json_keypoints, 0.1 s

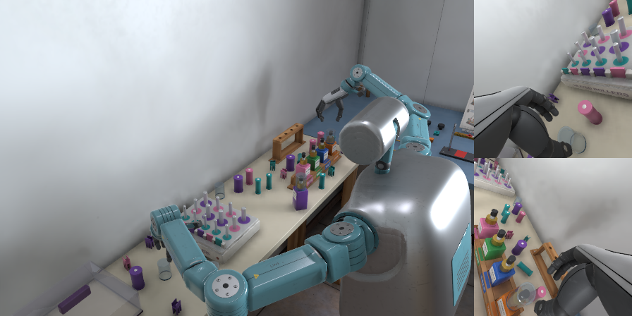R 535 -548 998, 0 0 -100, 89 46 0, 48, tips 15 15 124, 24 78 125, 6 77 125. L 601 367 899, 0 0 -100, -92 39 0, 50, tips 15 -15 125, 24 -79 126, 6 -79 126. Base. Camera -177 997 1784, 53 -68 -50, -79 -61 -2
{"right": {"points": [535.3, -548.6, 1118.0, 505.5, -563.9, 998.0, 565.3, -532.6, 998.1], "thumb": [15.2, 15.1, 123.9], "index": [24.0, 77.8, 125.3], "middle": [6.3, 77.4, 124.8]}, "left": {"points": [601.3, 367.5, 1019.4, 569.2, 380.8, 899.4, 633.4, 353.8, 899.4], "thumb": [15.1, -14.5, 124.9], "index": [23.6, -79.0, 125.8], "middle": [6.4, -79.3, 125.5]}, "base": [0.0, 0.0, 0.000]}

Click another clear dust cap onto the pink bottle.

{"right": {"points": [534.9, -548.9, 1117.8, 505.4, -564.0, 997.7, 564.7, -533.0, 997.9], "thumb": [15.5, 15.2, 124.0], "index": [24.0, 77.9, 125.3], "middle": [6.2, 78.2, 124.8]}, "left": {"points": [605.4, 374.4, 1012.4, 573.7, 388.1, 892.3, 638.2, 361.2, 892.5], "thumb": [15.6, -15.2, 124.9], "index": [23.6, -79.1, 125.8], "middle": [6.3, -79.3, 125.5]}, "base": [-0.1, 0.1, 0.000]}
